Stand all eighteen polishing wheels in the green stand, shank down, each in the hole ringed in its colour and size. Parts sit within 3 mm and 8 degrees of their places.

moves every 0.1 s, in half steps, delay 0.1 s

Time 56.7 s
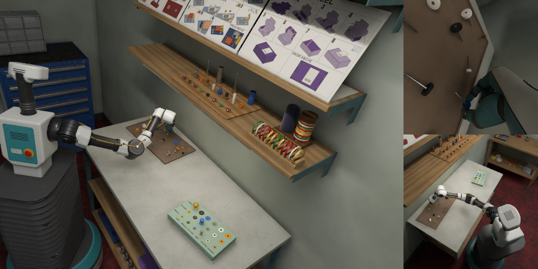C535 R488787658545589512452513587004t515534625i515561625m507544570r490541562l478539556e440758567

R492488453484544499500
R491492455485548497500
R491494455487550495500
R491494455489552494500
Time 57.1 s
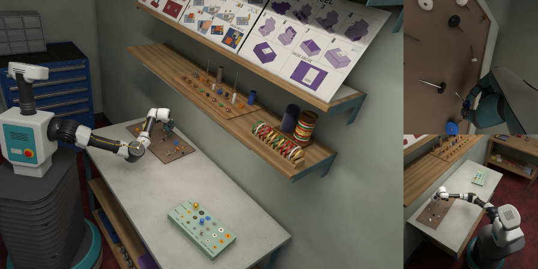C535 R487786650546588491477521595004t515534625i515561625m507544569r490541562l478539556e441757562

R491494453492554491500
R491496453496558489500
R489500453499560486500
R487502456503562483500
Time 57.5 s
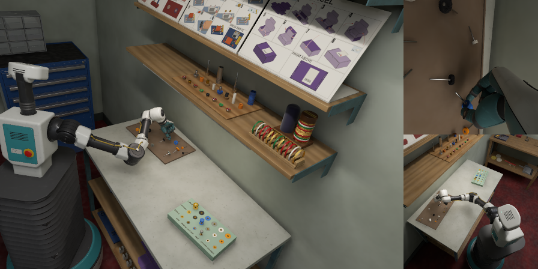C535 R485786639544584468520526595004t515534625i515561625m507544569r490541562l478539556e441759557

R485502456506562480500
R483504458512560479500
R483508458516560478500
R484516462518554478500
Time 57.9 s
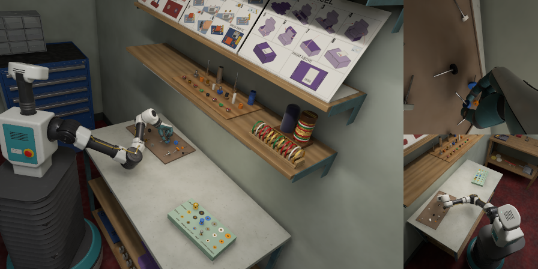C535 R483787631539581457559513580004t515534625i515561625m507544569r490541562l478539556e437765556

R485530468518546480500
R488534480513530485500
R492528489
R497514495
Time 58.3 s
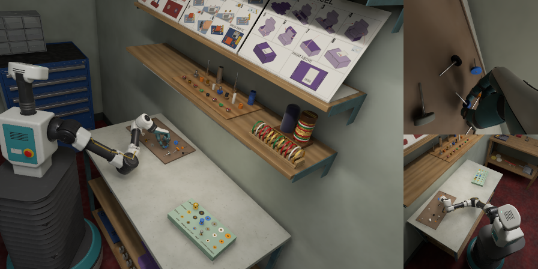C535 R481793627537582456576500565004t515534625i515561625m507544569r490541562l478539556e433772555

R498504498
R498500498500500500500
hold
hold
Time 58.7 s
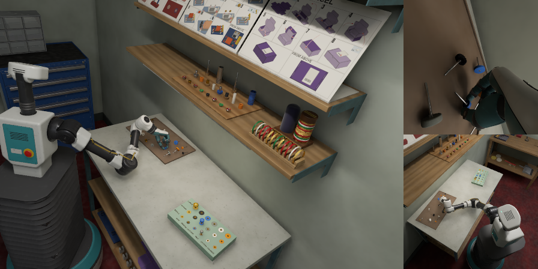C535 R480794626537582456576500565004t515534625i515561625m507544569r490541562l478539556e432774555

hold
hold
R500496500
hold
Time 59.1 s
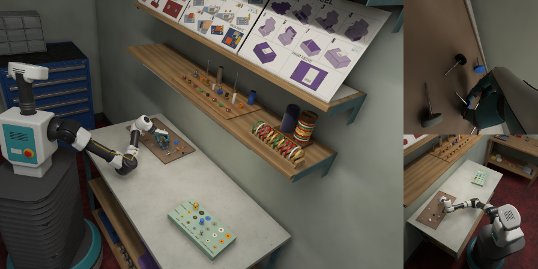C535 R481794626537582456576500565004t515534625i515561625m507544569r490541562l478539556e432774555

hold
R498496500
hold
hold
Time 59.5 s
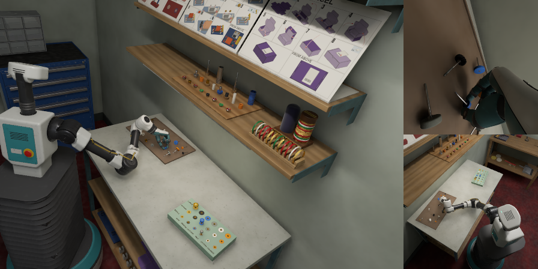C535 R481794627537582456576500565004t515533625i515561625m507544569r490541562l478539556e431774555

Rt500503499i501497499
Rt500501500i500499500
Rt500499500i500501500
Rt500497500i499503500
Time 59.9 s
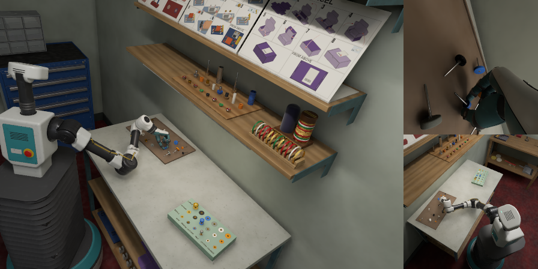C535 R481794627537582456576500565005t515533625i516561626m507544569r490541562l478539556e431774555

Rt500495500i499505500
Rt500494500i499506500m500500502r500500502l500500502
Rt500496500i500503500
Rm500500502r500499503
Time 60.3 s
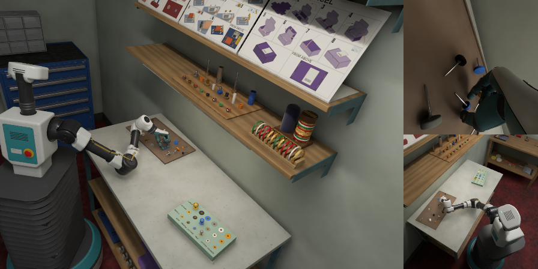C535 R481794627537582456576500565013t515527625i515566625m507544571r490541563l478539557e431774555

R498494500m500500502r500500502l501500501
R501480506501500506500m500500502r500500502l501500501
R505464515503496514500m500500502r500500501
R513450534508492529500l500500501
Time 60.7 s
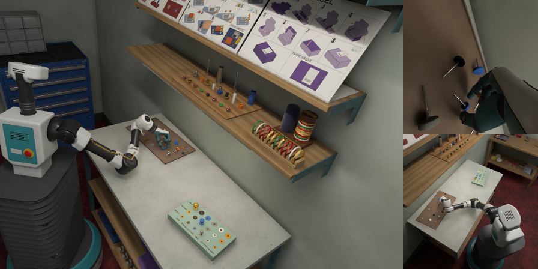C535 R481792628535583457576502565014t515526625i515567625m507544573r490541566l479539559e433772557

R518450549515488542500
R517452566523484553500
R513458573529480555500
R506466578535480554500
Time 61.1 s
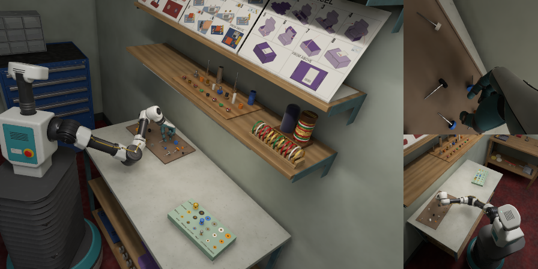C535 R484784641509595470566517574014t515526625i515567625m507544574r490540566l479539559e437763566

R500472580539480553500
R494482581543482551500
R494488581546484548500
R492498581550486545500
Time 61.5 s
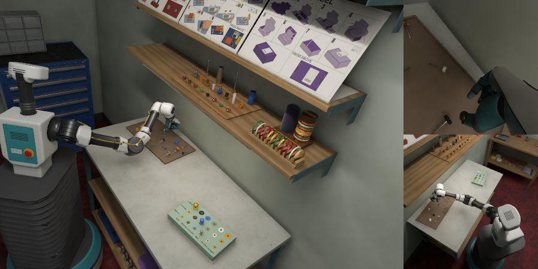C535 R483781655481598493551517584014t515526625i515567625m507544574r490540566l479539559e437758574

R491508577551488541500
R491522559541492531500
R493528536526496519500
R495522515514498507500
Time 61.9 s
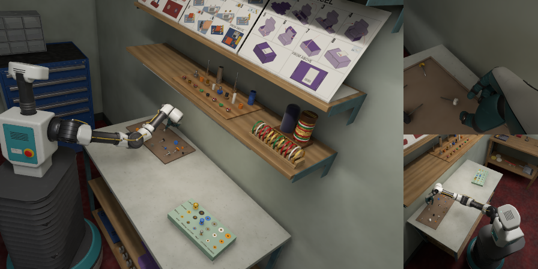C535 R481784671455587519542502591014t515526625i515567625m507544574r490540566l479539559e435753584

hold
hold
R497496496500502500500
hold
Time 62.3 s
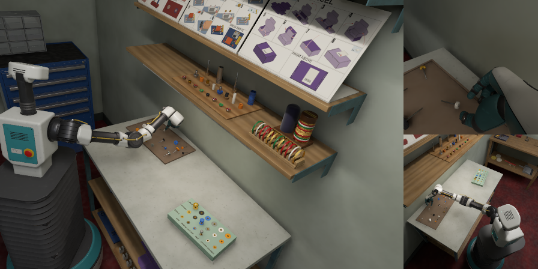C535 R481785672455587521542500591014t515526625i515567625m507544574r490540566l479539559e435754584

R496496499
R489502504
R478512515500498500500
R471526520
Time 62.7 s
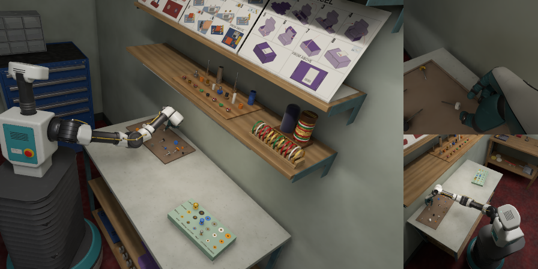C535 R480786672454587521542500591014t515526625i515567625m507544574r490540566l479539559e435754584

R473534518
R482534510
R491524504
R496512499
